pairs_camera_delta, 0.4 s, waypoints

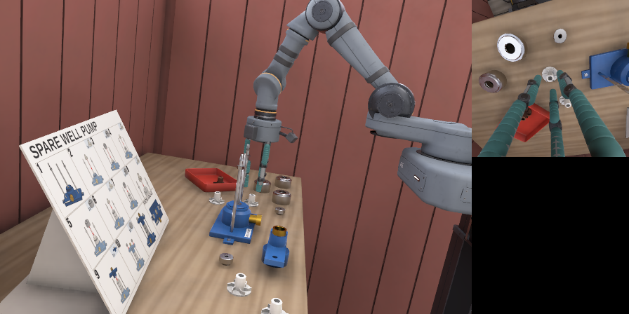R 57 81 1206, -13 97 22, 37 25 -90, 40. Base. Camera 410, 13 -96 -23

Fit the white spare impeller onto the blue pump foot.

position x=-7 y=+33 z=+10
